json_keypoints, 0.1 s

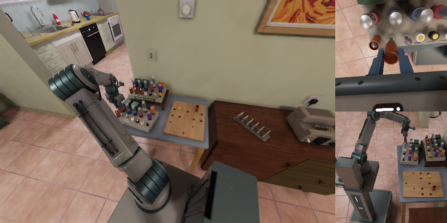R 515 -345 162, 0 0 -100, -100 -5 0, 27. Base. Head -67 47. Camera -45 77 772, 27 -63 -73, -92 -40 0
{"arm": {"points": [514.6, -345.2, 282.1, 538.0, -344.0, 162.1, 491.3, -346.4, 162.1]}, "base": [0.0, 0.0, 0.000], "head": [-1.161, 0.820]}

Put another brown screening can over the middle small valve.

{"arm": {"points": [514.6, -345.0, 278.0, 524.7, -344.7, 158.0, 504.7, -345.7, 158.0]}, "head": [-1.160, 0.820]}
